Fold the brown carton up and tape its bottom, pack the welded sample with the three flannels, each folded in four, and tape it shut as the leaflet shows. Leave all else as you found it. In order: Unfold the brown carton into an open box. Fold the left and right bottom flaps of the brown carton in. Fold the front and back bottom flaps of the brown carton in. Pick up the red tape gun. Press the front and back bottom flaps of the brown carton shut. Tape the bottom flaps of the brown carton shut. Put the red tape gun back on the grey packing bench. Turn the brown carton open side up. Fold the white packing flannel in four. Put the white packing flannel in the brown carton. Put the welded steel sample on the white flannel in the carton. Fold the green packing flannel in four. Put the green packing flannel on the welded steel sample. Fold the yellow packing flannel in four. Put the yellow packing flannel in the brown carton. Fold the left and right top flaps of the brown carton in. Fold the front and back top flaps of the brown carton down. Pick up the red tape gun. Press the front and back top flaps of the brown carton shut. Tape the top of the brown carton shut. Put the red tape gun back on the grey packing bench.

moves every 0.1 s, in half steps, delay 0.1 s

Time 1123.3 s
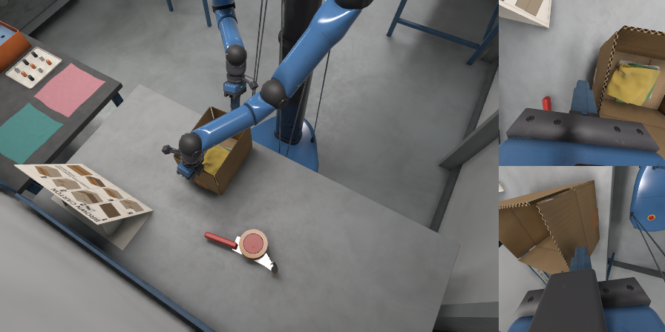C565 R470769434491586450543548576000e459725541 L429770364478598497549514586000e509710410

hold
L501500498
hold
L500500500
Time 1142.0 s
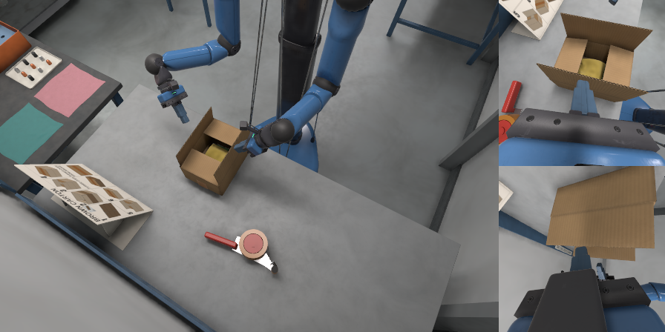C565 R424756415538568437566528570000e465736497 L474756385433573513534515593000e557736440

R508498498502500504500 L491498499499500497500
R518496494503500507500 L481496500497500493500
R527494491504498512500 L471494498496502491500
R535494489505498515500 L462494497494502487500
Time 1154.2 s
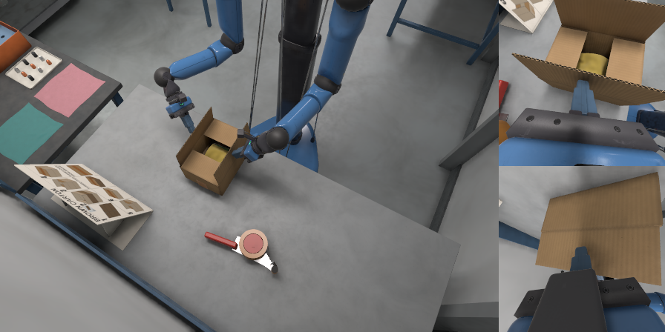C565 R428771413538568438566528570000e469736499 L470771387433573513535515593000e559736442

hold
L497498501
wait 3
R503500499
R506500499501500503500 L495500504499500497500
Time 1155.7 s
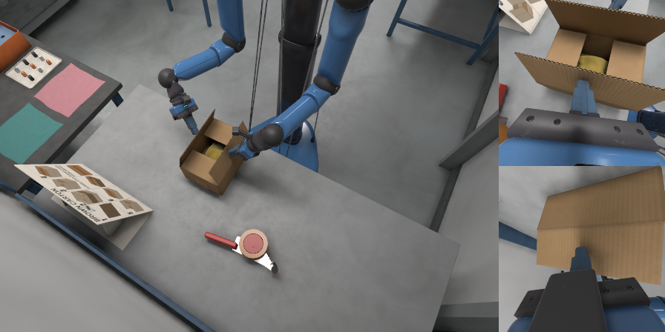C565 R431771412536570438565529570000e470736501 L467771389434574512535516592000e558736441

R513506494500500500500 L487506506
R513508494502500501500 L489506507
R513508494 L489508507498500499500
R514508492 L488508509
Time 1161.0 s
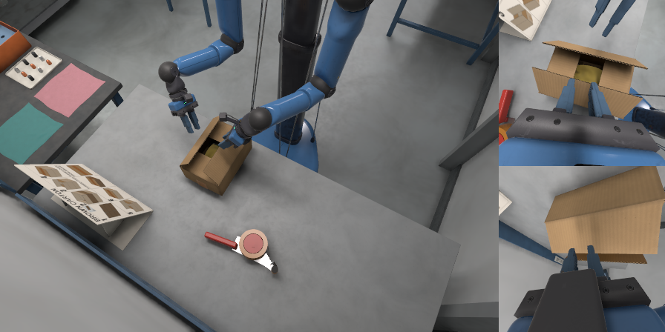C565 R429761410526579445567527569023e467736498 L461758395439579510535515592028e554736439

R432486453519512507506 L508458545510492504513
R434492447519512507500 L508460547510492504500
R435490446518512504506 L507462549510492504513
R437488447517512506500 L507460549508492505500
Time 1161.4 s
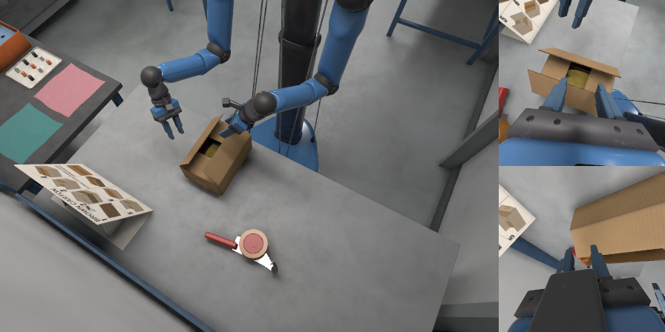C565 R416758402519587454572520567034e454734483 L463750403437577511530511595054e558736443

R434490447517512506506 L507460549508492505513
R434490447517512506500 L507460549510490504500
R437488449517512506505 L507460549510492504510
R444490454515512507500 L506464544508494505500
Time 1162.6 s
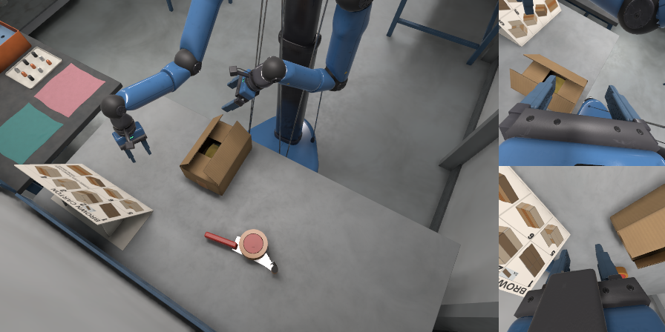C565 R387753378505597477582509556051e432715453 L466732425430571511516500599094e566736448

hold
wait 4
B500500503
B502499512
B504497525
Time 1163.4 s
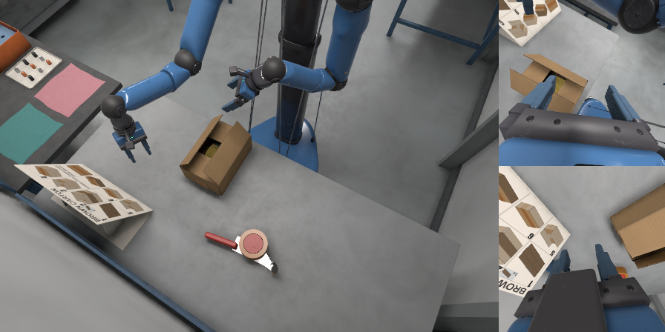C565 R387753378505597477582509556051e432715452 L466732425430571511515500599094e566736448

L501502498 B505496537
L499502497 B506496548
B508495557
B509494564
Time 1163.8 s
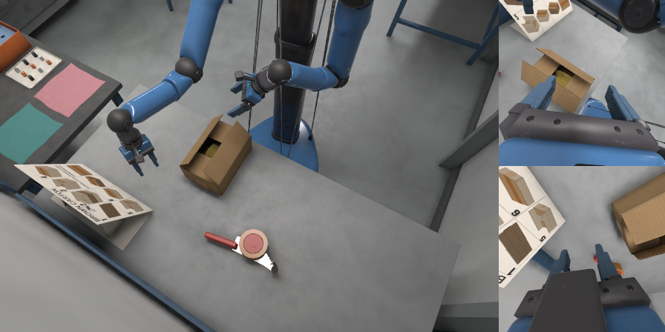C565 R398753362507597478575509565051e434715441 L471732418429571503505500600094e568736452

B510494570
B510493573
B510493574
B510494572
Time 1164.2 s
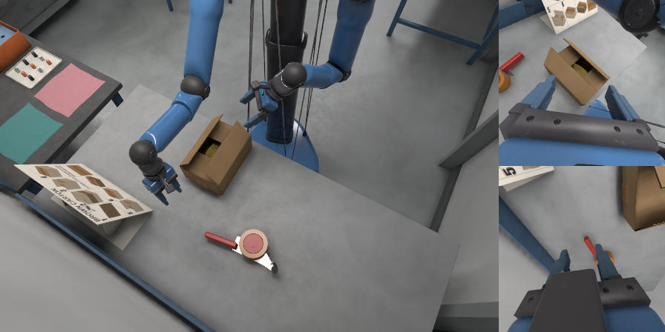C565 R419753339511597479562509578051e442715421 L482732407430571490486500599094e570736459

B510494568
B509494561
B507495553
B506496543
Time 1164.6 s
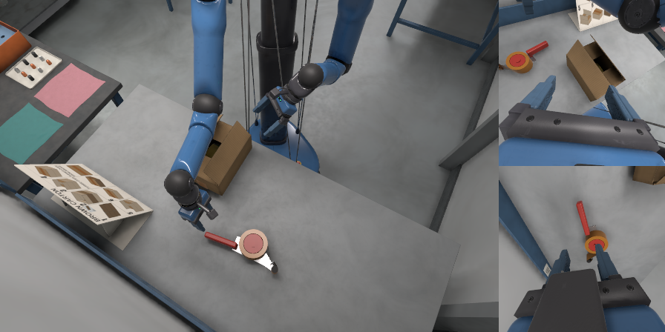C565 R453753315516597483542509590051e454715402 L498732396434571474463500593094e571736467

B504497531
B502498518
hold
hold
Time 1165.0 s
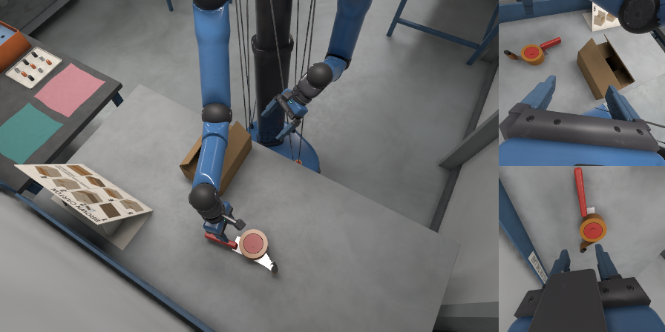C565 R469754308517597484533509594051e461715395 L505732393437571468454500589094e571736471

hold
hold
hold
hold
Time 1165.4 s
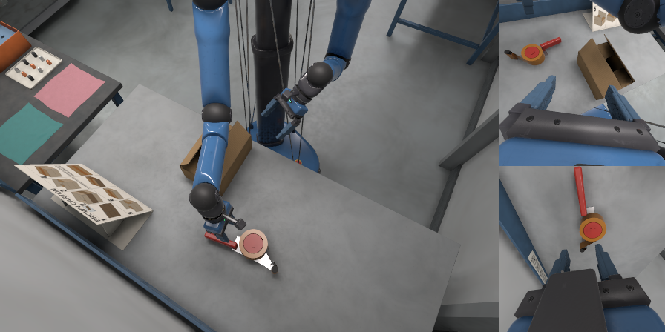C565 R469753308517597484533509594051e461715395 L505732393437571467454500589094e571736471

R500504500 L500506500
R500518500e500518500 L500518500e500518500
R499534502e500536500 L499532502e498536499
R500544500e500544500 L500544500e501542503
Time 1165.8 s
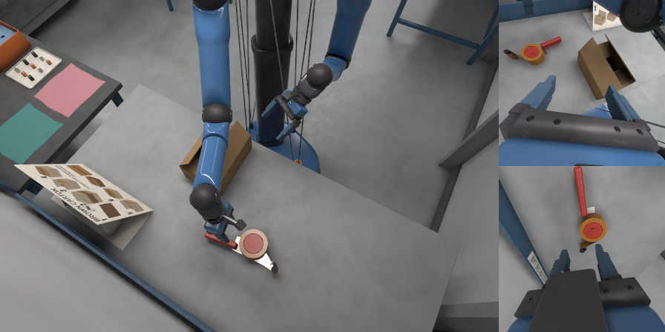C565 R469754308517597484533509594051e461717395 L505733393437571468454500589094e572738471

R501548498e501542503 L500550500e503540507
R500548500e501542503 L500548500e502540504
R499540502e500540500 L500538500e500540500
R499536502e500538500 L500534500e499540497
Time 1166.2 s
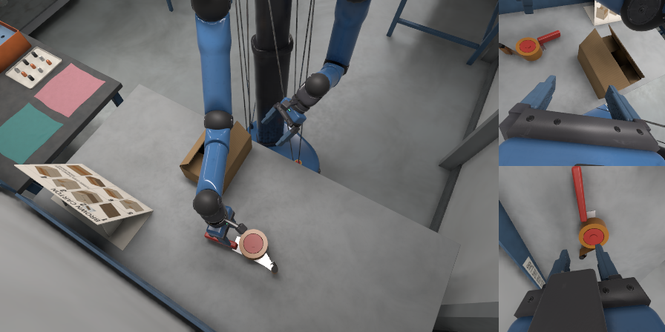C565 R469766308517597484533509594051e461726395 L505745393437571468454500589094e572747472

R500536500e500538500 L502536501e500540500
R500538500e500540500 L502540501e500540500
R500532500e501540498 L500534500e498542496
R502518501e499530497 L500518500e496534491
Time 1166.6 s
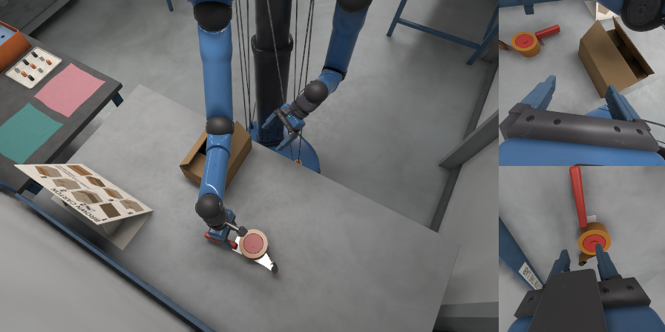C565 R469775308517597484533509594051e461735395 L505753393437571467454500589094e572756472

hold
R500498500 L499500502
hold
hold
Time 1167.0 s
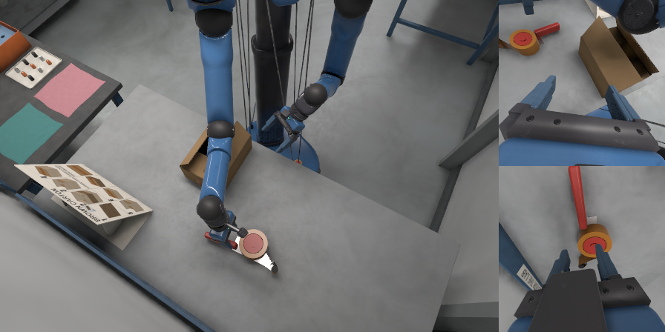C565 R469777308517597484533509594051e461739395 L505756393437571467454500589094e571760471

hold
R496518502503500499500
R492538502507502500500
R486554503509502501500
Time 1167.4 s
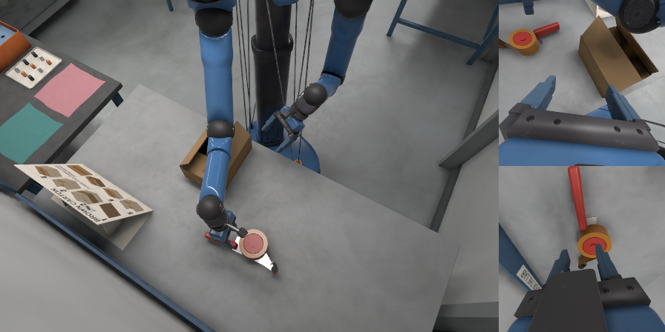C565 R469778308518597485533508594051e461739395 L505756393437571467454500589094e571760471

R483566504511502502497
R485572505509504501500
R489570503507502500500
R493572503504500500496
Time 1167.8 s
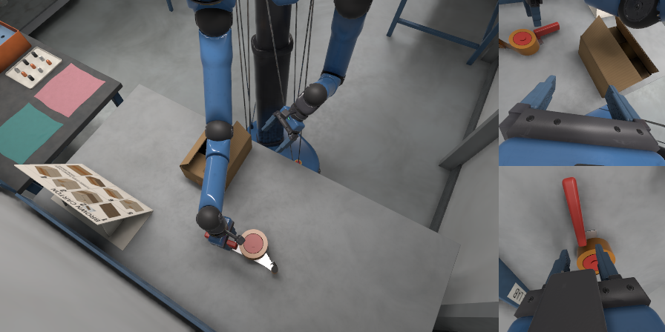C565 R466793309517598492535501594051e460737393 L505756393437571467454500589094e571760471

R497570501
R500558500
R500540500
R499522502
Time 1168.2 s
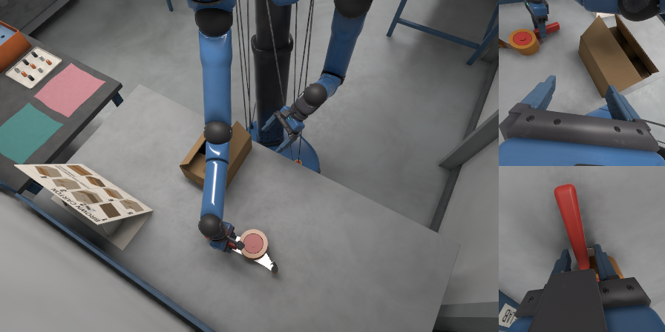C565 R465808309517598495535499594047e459735390 L505756393437571467454500589094e571760471

hold
hold
R502498501500502500460
R502500501500502500460
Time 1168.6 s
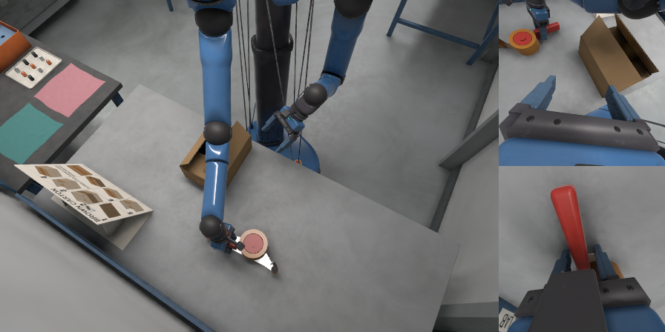C565 R465811309517598494535500594047e459735390 L505756393437571467454500589094e571760471

R500500500500500500460
hold
R500498500500500500461
hold
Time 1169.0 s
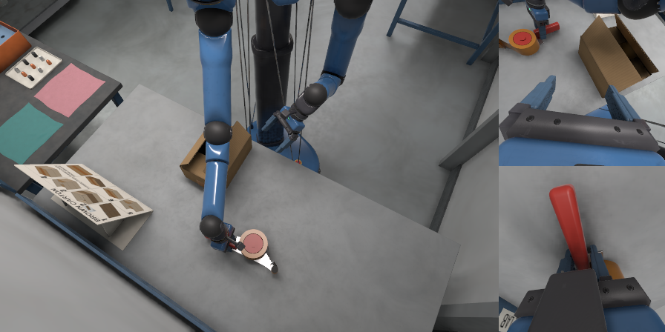C565 R465811309517598494535500594027e459735390 L505756393437571468454500589094e571760471

hold
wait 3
R500486500
R499470497
R499448494
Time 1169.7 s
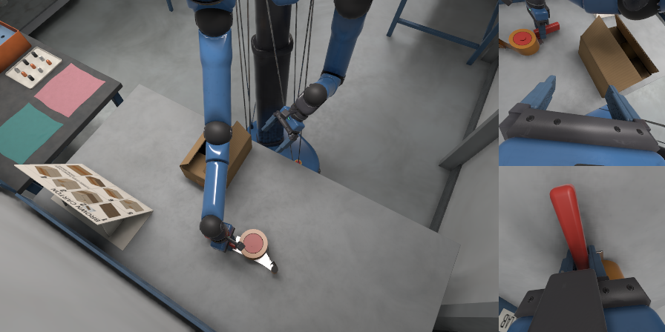C565 R465810309517598494535499594026e459735391 L505756393437571468454500589094e571760471

R497434493498500499500
R491444480491502504500
R485464467481504507500
R482478456477504511500
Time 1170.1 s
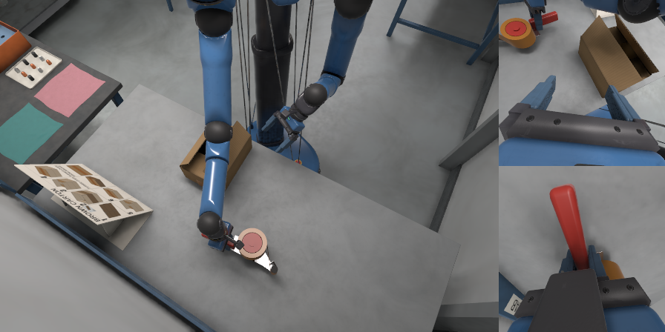C565 R464800307515599493535502594026e459736391 L505756393437571468454500589094e571760471

R478484451473504514500
R478484449470504514500
R480480452468504513500
R482472453468502513500
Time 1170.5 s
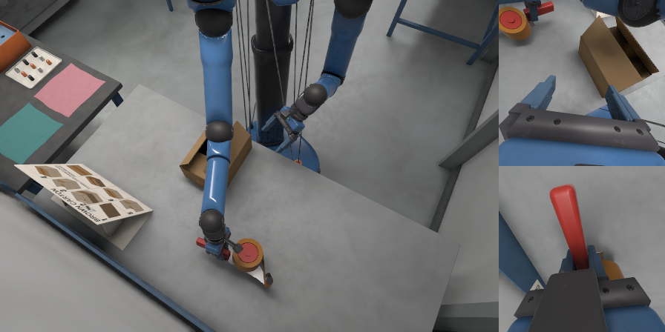C565 R459796297504597475537522590026e460737393 L505756393437571468454500589094e571760471

R482468453468502513500
R484464454468502513500
R484462457468500513500
R486458458468498513500
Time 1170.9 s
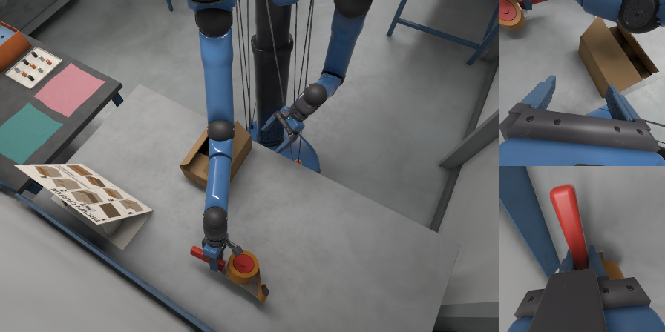C565 R455789285490586450535550579026e462739395 L505756393437571468454500589094e571760471

R488454459468498513500
R488450462468498513500
R492446464468496513500
R494444468468496513500
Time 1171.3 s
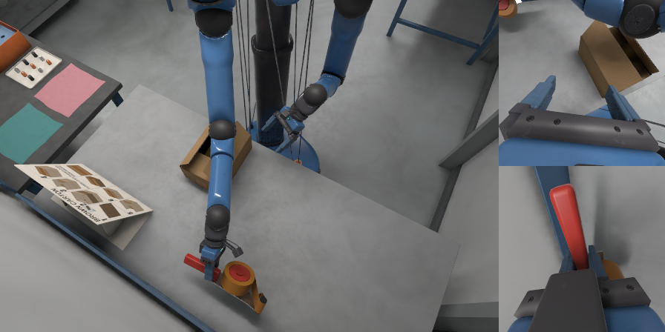C565 R451780276482571432527571566026e462740396 L505756393437571468454500589094e571760471

R496442472469496512500
R500438474469494512500
R501436475468494513500
R502436478468492513500
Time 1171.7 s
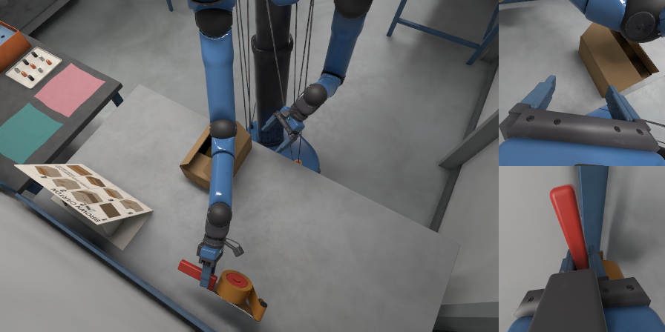C565 R450768269478550417516586548026e463742398 L505756393437571468454500589094e571760471

R504436482470492514500
R507434485471492513500
R512434489471490513500
R512434491470490514500
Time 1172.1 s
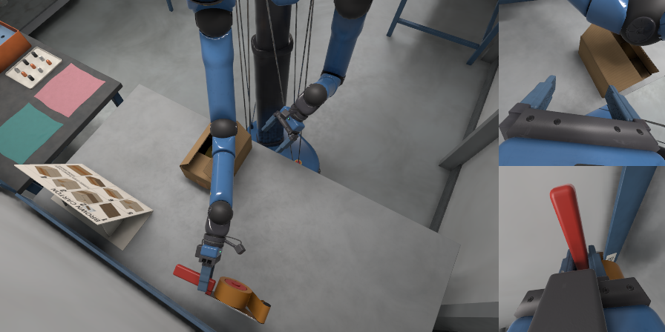C565 R451756265478530407504595530026e463742399 L505756393437571468454500589094e571760471

R513434494470490514500
R517434496473488514500
R519434500473488514500
R520436503472486515500
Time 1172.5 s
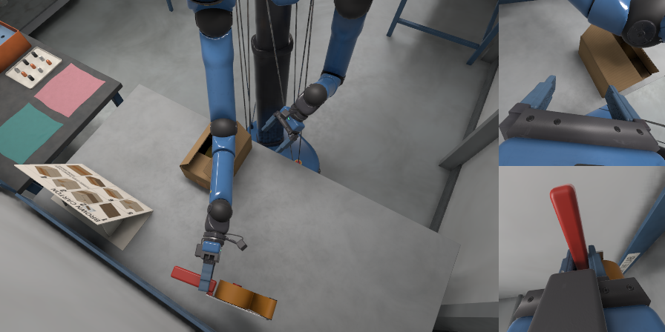C565 R454740262485504401490599506026e463743400 L505756393437571468454500589094e571760471

R522440506473486516500
R525442509474486515500
R528444512476484516500
R527446514475484517500
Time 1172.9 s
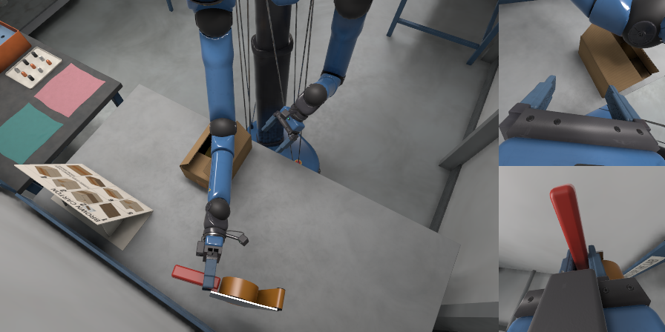C565 R460727263496483401477596485026e462744401 L505756393437571468454500589094e571760471

R527448517477484519500
R528452520480482518500
R530458521480482518500
R530464523480482518500
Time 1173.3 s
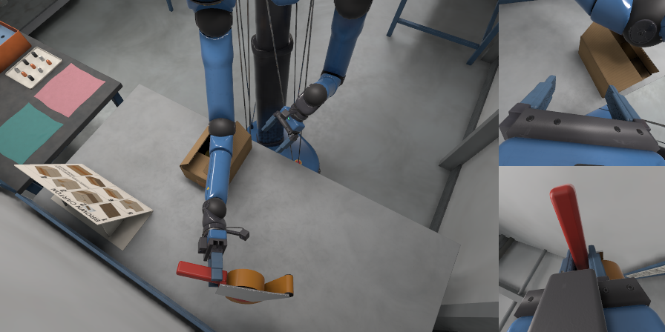C565 R466717266513468406467588465026e461744401 L505756393437571468454500589094e571760471

R532470524481480519500
R532476524483480520500
R529480525485480521500
R528488527487480520500
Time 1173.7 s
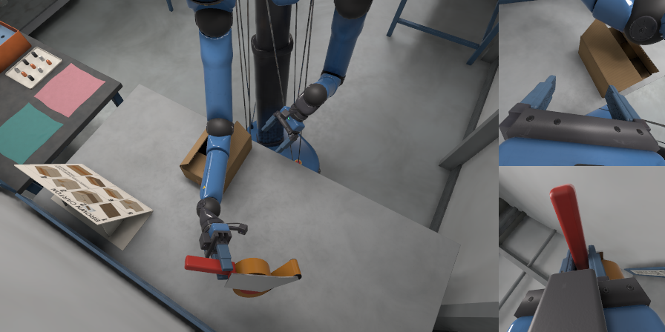C565 R474711271533459415460576448026e459743401 L505756393437571468454500589094e571760471

R527494529487478520500
R527500529489478521500
R524504529491478523500
R520512529494478522500
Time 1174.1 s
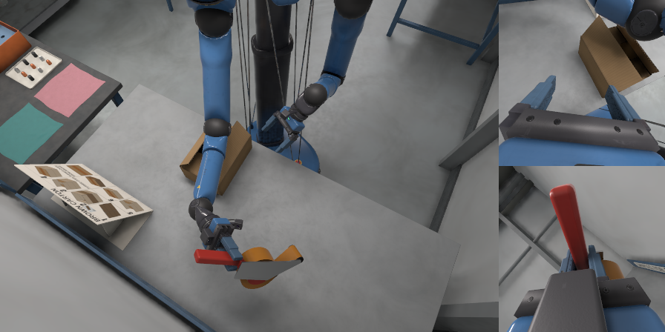C565 R480711277554460426458563435026e457743400 L505756393437571468454500589094e571760471

R514518530495478523500
R512524531497478524500
R507528530500480523500
R503532533502480523500
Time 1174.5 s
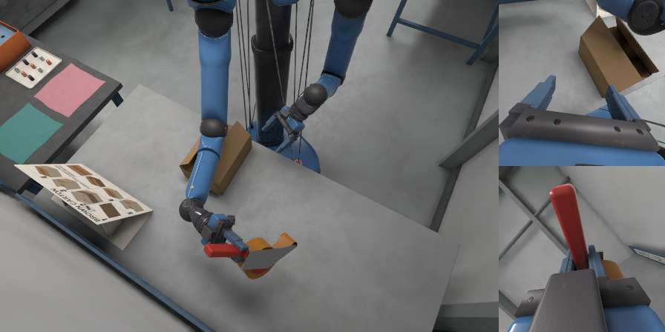C565 R483714283570469436458554427026e454742399 L505756393437571468454500589094e571760471

R499534535504478524500
R494538536504478524500
R488542535507480523500
R484544537510480522500
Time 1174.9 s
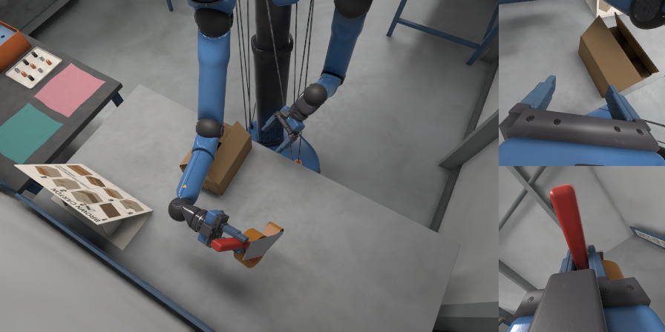C565 R484723290585485449461548422026e450741398 L505756393437571468454500589094e571760471

R480544540511480521500
R478540536512482519500
R478532531511484516500
R482524524509488512500
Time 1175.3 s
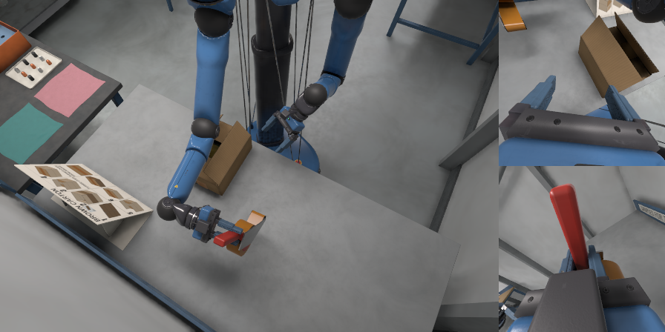C565 R479735299593507464465548420026e447739397 L505756393437571468454500589094e571760471

R488516519506494509500
R494506510502498504500
hold
hold
